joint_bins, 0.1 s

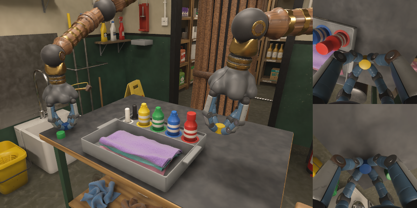R joints 39 63 -99 55 72 -68 8, 783 -361 20, 0 0 -100, 97 22 0, 22, tips 0 -20 179, 21 1 178, 1 22 178, -21 0 178. L joints 56 61 -99 98 66 -81 12, 651 236 132, 0 -14 -99, -85 53 -8, 22, tips 0 21 178, 20 0 179, 0 -21 178, -22 0 178. Torso joints 504. Base. Camera 1231 398 428, -77 -52 -37, -56 83 0

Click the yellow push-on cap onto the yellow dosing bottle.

128 128 128 128 128 128 128 10 128 128 128 128 128 128 128 128 128 128 128 128 126 131 132 133 131 124 133 10 128 128 128 128 128 128 128 128 128 128 128 128 127 128 128 128
